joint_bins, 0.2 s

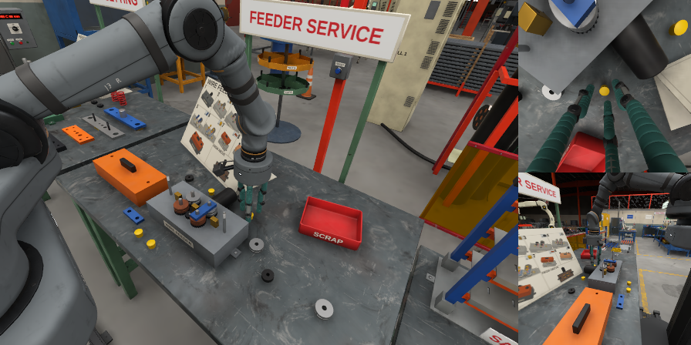R joints -56 63 61 90 -8 33 -24, 560 73 850, 1 0 -100, -12 99 0, 43. Torso joints 846. Base. Camera 178 -286 1385, 60 53 -60, 70 -71 7

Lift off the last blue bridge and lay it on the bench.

123 133 105 143 126 137 126 100 128 128 128 128
